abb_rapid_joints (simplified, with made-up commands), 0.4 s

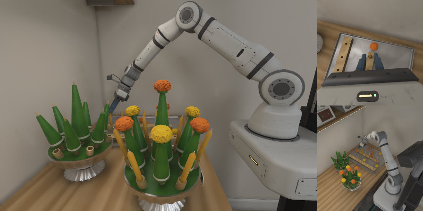R joints 28 47 85 45 34 -83, 719 -252 912, 50 18 -85, 34 -94 0, 23. Torso joints 506. Base. Camera 441 547 1156, 3 -96 -26, -100 -4 0
MoveAbsJ [28.0,47.2,84.8,45.4,33.6,-83.1], v10, fine, tool0;
g_MoveTo 23.0;
Set_torso [506.3];
Set_base [0.0,0.0,0.0];

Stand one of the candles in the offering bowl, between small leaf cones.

MoveAbsJ [28.0,49.3,85.1,48.1,31.9,-86.3], v60, fine, tool0;
g_MoveTo 21.9;
